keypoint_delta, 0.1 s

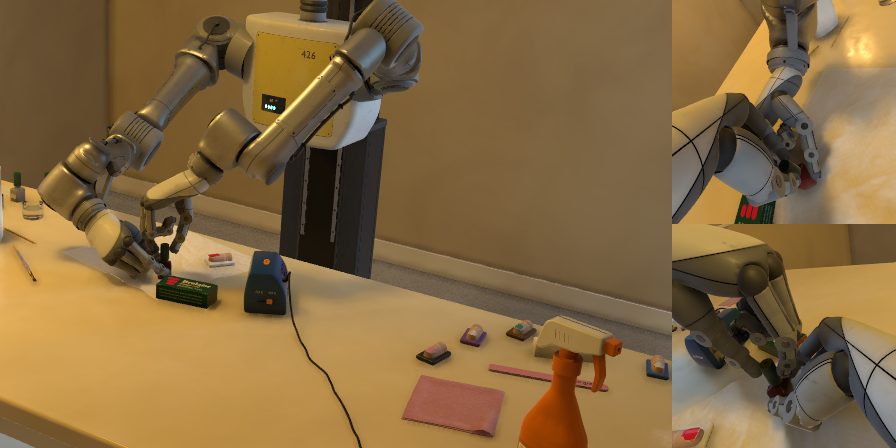R -257 618 1505, 79 59 16, 20 0 -98, 7, tips 16 35 134, 17 67 135, 7 48 67, -11 46 60. L -255 577 1506, 1 100 0, 97 -1 25, 6, tips 16 -35 134, 16 -68 135, 7 -47 80, -11 -43 72. Camera 637, 3 32 95, 100 -8 0

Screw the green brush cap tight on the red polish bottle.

R500504500500499494498499507t502535484i506469486m500500500r500500500 L500500500495501498504501500t500497500i500504500m500500500r500500501
